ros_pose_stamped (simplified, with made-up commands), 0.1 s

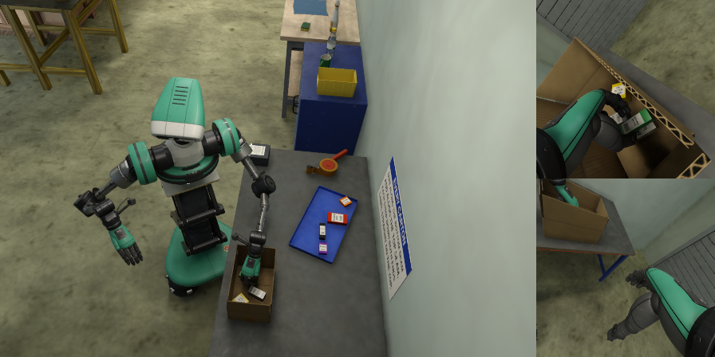R 380 -350 1079, 0 0 -100, 97 26 0, 96, tips 15 -10 123, 21 104 124, 4 104 126, -12 105 122, -28 103 103. L 585 78 870, -9 11 -99, -69 71 14, 37, tips 15 -21 124, 24 -73 125, 7 -73 125, -10 -41 66, -21 -39 59. Base. Camera 1302 -220 2457, -58 30 -76, 43 90 3
right_pose: {position: {x: 0.3795, y: -0.3498, z: 1.0789}, orientation: {x: -0.608, y: -0.794, z: 0.001, w: 0.001}}
right_gripper: {position: 0.0960}
right_thumb: {thumb_x: 0.0150, thumb_y: -0.0103, thumb_z: 0.1233}
right_index: {index_x: 0.0212, index_y: 0.1038, index_z: 0.1244}
right_middle: {middle_x: 0.0039, middle_y: 0.1045, middle_z: 0.1256}
right_ring: {ring_x: -0.0123, ring_y: 0.1049, ring_z: 0.1221}
right_little: {little_x: -0.0281, little_y: 0.1033, little_z: 0.1029}
left_pose: {position: {x: 0.5849, y: 0.0782, z: 0.8703}, orientation: {x: 0.374, y: -0.925, z: -0.067, w: 0.021}}
left_gripper: {position: 0.0373}
left_thumb: {thumb_x: 0.0148, thumb_y: -0.0206, thumb_z: 0.1243}
left_index: {index_x: 0.0240, index_y: -0.0730, index_z: 0.1252}
left_middle: {middle_x: 0.0066, middle_y: -0.0728, middle_z: 0.1253}
left_ring: {ring_x: -0.0097, ring_y: -0.0407, ring_z: 0.0658}
left_little: {little_x: -0.0210, little_y: -0.0388, little_z: 0.0591}
base: {forward: 0.0000, left: 0.0000, turn_left: 0.000}

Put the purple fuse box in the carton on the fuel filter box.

right_pose: {position: {x: 0.3794, y: -0.3499, z: 1.0789}, orientation: {x: -0.608, y: -0.794, z: 0.001, w: 0.001}}
right_gripper: {position: 0.0959}
right_thumb: {thumb_x: 0.0149, thumb_y: -0.0104, thumb_z: 0.1233}
right_index: {index_x: 0.0213, index_y: 0.1044, index_z: 0.1245}
right_ring: {ring_x: -0.0123, ring_y: 0.1050, ring_z: 0.1220}
right_little: {little_x: -0.0281, little_y: 0.1034, little_z: 0.1029}
left_pose: {position: {x: 0.5851, y: 0.0791, z: 0.9160}, orientation: {x: 0.374, y: -0.925, z: -0.067, w: 0.022}}
left_gripper: {position: 0.0372}
left_thumb: {thumb_x: 0.0149, thumb_y: -0.0210, thumb_z: 0.1243}
left_index: {index_x: 0.0239, index_y: -0.0731, index_z: 0.1252}
left_middle: {middle_x: 0.0066, middle_y: -0.0721, middle_z: 0.1252}
left_ring: {ring_x: -0.0097, ring_y: -0.0407, ring_z: 0.0660}
left_little: {little_x: -0.0206, little_y: -0.0389, little_z: 0.0596}
base: {forward: 0.0001, left: 0.0000, turn_left: 0.000}
